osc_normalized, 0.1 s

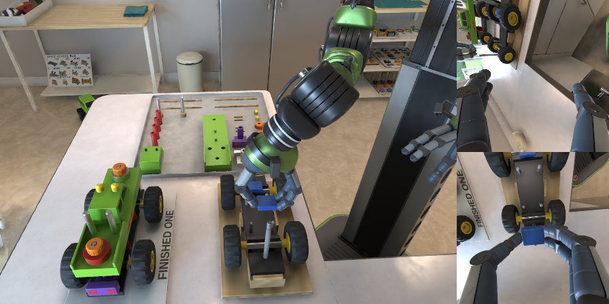R 644 4 1110, -1 0 -100, -81 58 1, 31, tips 0 -24 145, 12 24 146, -12 24 146. L 298 141 1100, 65 -24 -72, -68 25 -69, 126, tips 0 75 145, 12 -74 147, -12 -74 147. Base. Camera 965 287 1567, -49 -61 -63, -78 63 0

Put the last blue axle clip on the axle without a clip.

[0.001, 0.005, -0.114, 0.000, 0.000, 0.000, 0.74, 0.000, 0.000, 0.000, 0.000, 0.000, 0.000, 0.000, 0.000, 0.000, 0.000, 0.000, 0.000, 0.000, 0.000, 0.000, -1.00, 0.000, 0.000, 0.000, 0.000, 0.000, 0.000, 0.000, 0.000, 0.000, 0.000, 0.000, 0.000]
